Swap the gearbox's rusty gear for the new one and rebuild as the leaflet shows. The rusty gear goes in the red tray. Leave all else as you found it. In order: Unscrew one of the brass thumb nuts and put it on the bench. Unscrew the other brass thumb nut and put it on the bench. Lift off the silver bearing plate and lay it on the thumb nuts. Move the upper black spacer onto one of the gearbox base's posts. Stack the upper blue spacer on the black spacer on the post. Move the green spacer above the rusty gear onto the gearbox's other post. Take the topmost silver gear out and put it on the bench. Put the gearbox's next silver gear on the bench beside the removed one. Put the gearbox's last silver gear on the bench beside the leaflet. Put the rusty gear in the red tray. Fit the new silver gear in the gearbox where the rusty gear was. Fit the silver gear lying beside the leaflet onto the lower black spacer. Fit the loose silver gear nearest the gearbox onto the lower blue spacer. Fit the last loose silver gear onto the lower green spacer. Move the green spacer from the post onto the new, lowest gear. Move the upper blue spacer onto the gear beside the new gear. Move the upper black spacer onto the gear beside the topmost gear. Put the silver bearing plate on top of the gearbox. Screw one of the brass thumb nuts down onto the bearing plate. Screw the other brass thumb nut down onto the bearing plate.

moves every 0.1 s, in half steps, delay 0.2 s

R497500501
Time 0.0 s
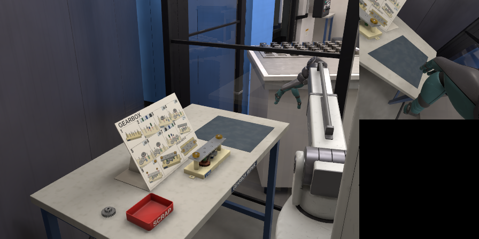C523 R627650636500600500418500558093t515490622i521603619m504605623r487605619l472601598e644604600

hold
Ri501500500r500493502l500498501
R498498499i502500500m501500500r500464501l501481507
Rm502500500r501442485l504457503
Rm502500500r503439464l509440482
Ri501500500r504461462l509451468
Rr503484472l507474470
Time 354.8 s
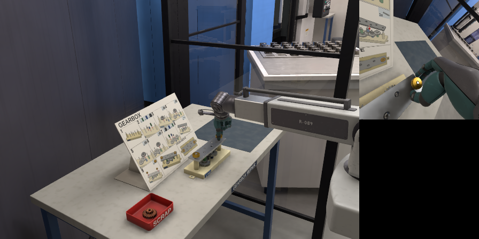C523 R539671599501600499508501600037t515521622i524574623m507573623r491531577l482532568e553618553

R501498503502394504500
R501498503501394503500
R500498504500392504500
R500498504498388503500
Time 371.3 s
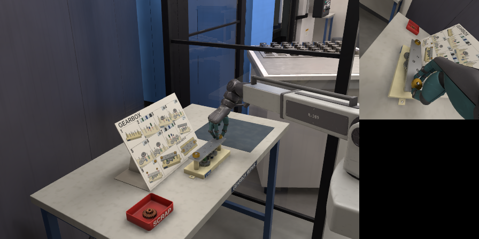C523 R539671599501600500411501455024t514527622i525565623m506567623r492530573l484531564e571618595

R502500501503616499500m499491497r500499496
R500500500501616498500i497487497r500499496l500500498
R500500500503612499500r500499496l500501498
R501500498503608499500
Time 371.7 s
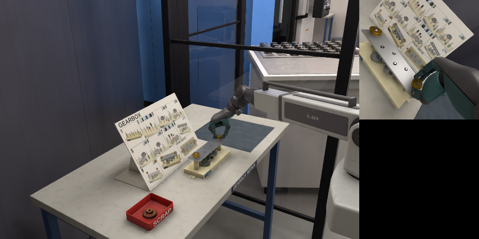C523 R539671600501600499408501538024t515527622i525566623m506567623r492529569l484530560e578618574

R501500498503606499500i497486497r500500497l500501499
R500500500501604498500
R500500500502608497500
R502500501502614497500t502517495r500501498
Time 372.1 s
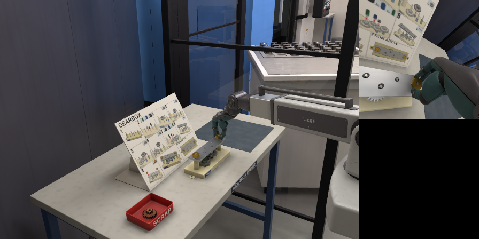C523 R539671599499600499462501593024t516528622i524566623m506567623r492528566l483531557e570618557

R503500499502618497500
R501500498499616497500
R501500498499616497500
R501500498498616496500
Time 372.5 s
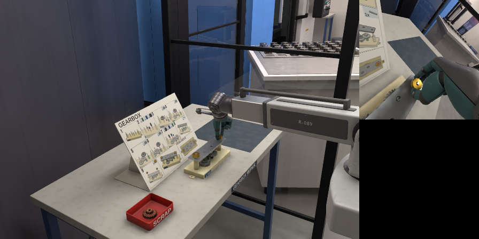C523 R539671600498600500543501591024t516527622i524566623m506566623r492529565l483531557e551618554

R500500500498616496500
R498500499497616498500
R498500499497598498500t500519494m500493497r499500498l501500500
R498500499497570498500
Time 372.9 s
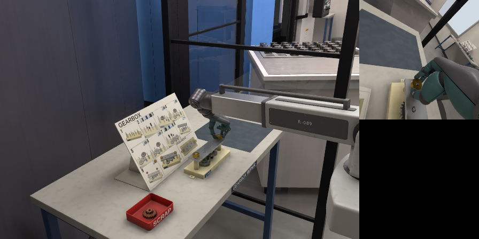C523 R540671600499600501596501527024t516526622i524565623m506566622r492529565l483531557e533618567

R498500499498542499500
hold
hold
Rt502518494i499488497l500500501
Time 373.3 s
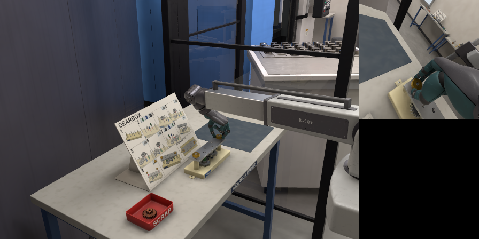C523 R540671600500600500598500482024t515526622i524565623m506566622r492529564l483531556e528619582

Rt501509498i499494499m500496499r500500499
R499500497500496500500t500499500i499500500m500501500r501500500l501500500
R498500499500494500500i499500500r501500500l501500500
R500500500500490500500t499499500i499500500m500501500r499500500
R500500500500472500500i500501500m500501500r499500500
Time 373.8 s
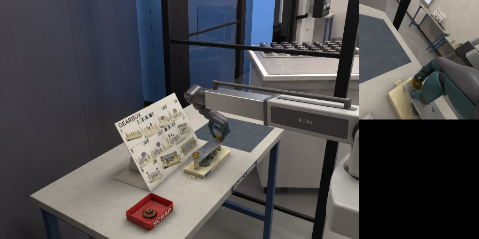C523 R540671600500600500598500482027t515525622i524566623m506567623r493529564l483531556e528619582

R500500500500446500500t499499500m500502500
R500500500500418500500t499495500i500506500m500505500r500500501l500500502
R500500500502396501500i500511499m500505500r500501506l500499505
R500500500502384501500t500497500i500507499l500500509
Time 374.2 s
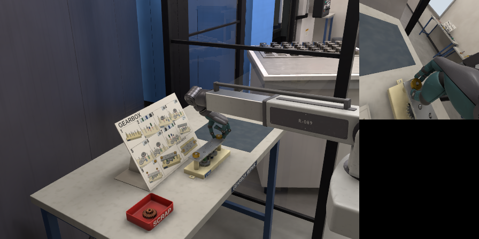C523 R540671600500600499600500509030t515524622i524568624m506569623r492529565l483531556e528619577

R500500500502382501500t501501500i500502499l500500506
R499500502502382501500i500498499r499501503l500502508
R499498502502382501500i500498500r499501503
R500498500502382501500r499501503
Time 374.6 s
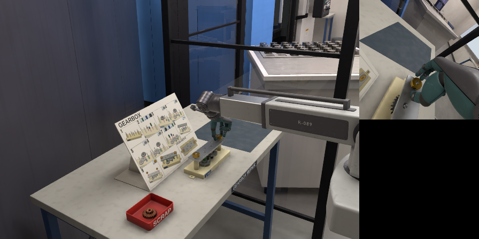C523 R540672599500600499561501579039t515521622i524575623m506573623r492530571l483530564e540618559

R500498500503384502500r500501503
R502498501502388504500r500501502l500501502
R502496504502390504500r500500502l500501502
R502496504502392504500l500501502
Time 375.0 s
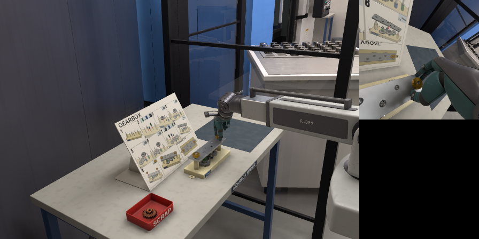C523 R539672599501600498482502598037t515522622i524574623m506573623r491531576l482532568e560618553

R501498503502394504500
R500498504502392504500
R500498504501386503500
R500498504501384503500
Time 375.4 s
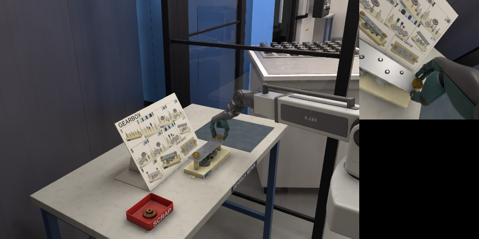C523 R540671599501600499418501557037t515522622i524574623m506573623r491531578l482533570e575618563

R500498504501384503500
R500500504499384502500
R500500504499382502500
R500500504499400502500
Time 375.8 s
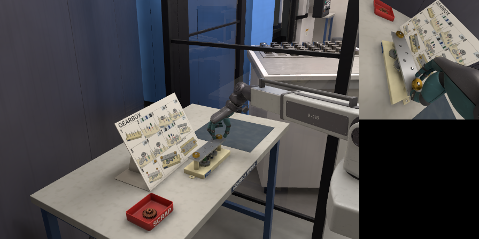C523 R540671599500600501403501478037t515522622i524574623m506573623r491531578l482533570e577618583

R500498504498426499500
R499500502498456499500
hold
R499500502500496500500
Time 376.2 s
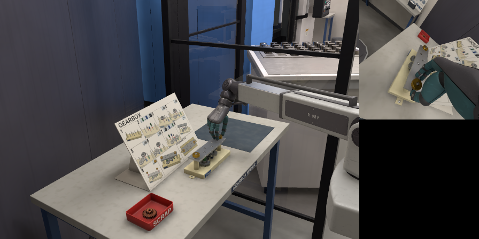C523 R540671600500600500435500424037t515522622i524574623m506573623r491531578l482533570e566618600

hold
Rt500501500i500497500
R500502500t500505500i500494500m501496500
R500502500500502500500t500506500i500492500m501495500
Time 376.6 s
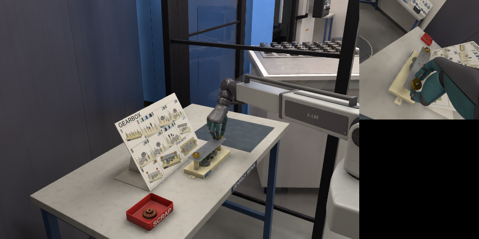C523 R540671600500600500438500421037t515522622i524574623m506573623r491531578l482533570e564618602

R500500500500504500500t500506500i500492500m500495500
R500500500500504500500t500502500i500492499m500495500
R499500502500504500500t500502499i500496499m500499500
R499500502500504500500t501509497i499494499m500497499r500500498l501500499
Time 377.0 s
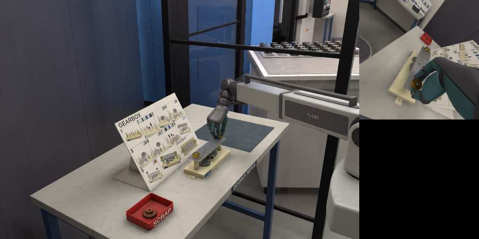C523 R540671599500600500437500422027t515526623i524567623m506569623r491531578l482533570e565619601

R499500502500518500500t502517494i498491498m499494497r500499496l501499497
R500500500500540500500t502520493i498488497m499491496l502499496
R500500500500570500500t502519494r500499496l502499496
R498500499501596498500i498488497r500499496l502500496
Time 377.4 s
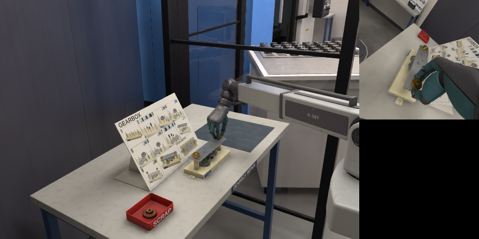C523 R540671600500600500429500429025t515527622i524566623m506568623r491531576l482532568e566619600

R500500500501610498500r500499496l501499496
R499500502502614501500m500492498r500499496l501499496
R499500502502616501500t505518494r500499496l500499496
R499500502503616499500m500491497r500499496
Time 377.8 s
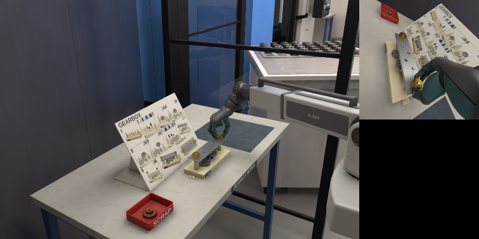C523 R540671599501600499400501492024t513528622i525565623m506568622r492530572l484531563e576618586

R501500503503612499500t508518495m500490497r500499496l500500498
R500500504503608499500t509517495r500499496l500501498
R501500503503606499500
R501500503501606498500t512517494i496488497m499489496r500500496
